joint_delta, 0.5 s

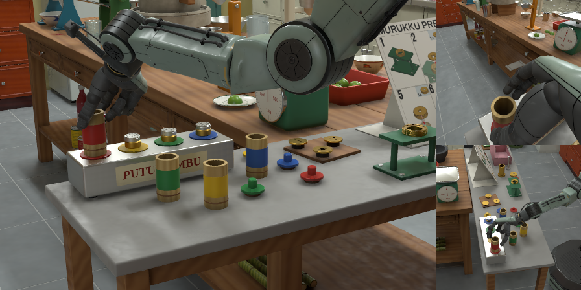R joints -5 33 63 -33 -60 95, 853 -13 152, 53 18 -83, 33 -95 0, 66, tips 20 13 149, 31 98 150, 8 99 150, -13 49 80. Torso joints 735. Camera -219 866 520, 62 -72 -30, -76 -65 -2

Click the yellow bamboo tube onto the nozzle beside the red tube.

R509412682523426452499t500501500i500500500m500501500r500500500
